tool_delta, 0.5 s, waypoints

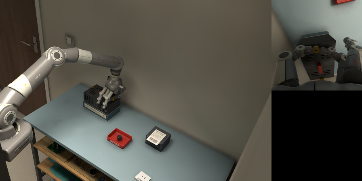R -50 1132 1458, -4 100 -4, -74 -6 -67, 18, tips 0 -23 158, 30 94 176, 0 18 160, -30 95 176. Base. Camera 1272, 5 58 81, 100 -9 0

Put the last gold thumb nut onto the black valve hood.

R502500500501506385513t500494500i500516492m500507500r500517491 B500500500
